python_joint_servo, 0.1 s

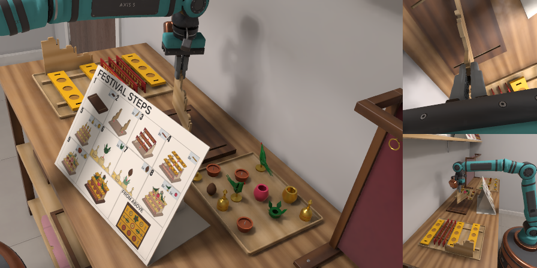R joints -24 16 80 2 85 -71, 745 316 962, -3 2 -100, -100 -10 3, 5. Base. Camera 520 -745 1543, 23 78 -59, 97 -21 10
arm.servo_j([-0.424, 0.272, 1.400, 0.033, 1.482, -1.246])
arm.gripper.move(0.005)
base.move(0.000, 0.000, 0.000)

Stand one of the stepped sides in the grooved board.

arm.servo_j([-0.360, 0.298, 1.373, 0.032, 1.483, -0.895])
arm.gripper.move(0.000)
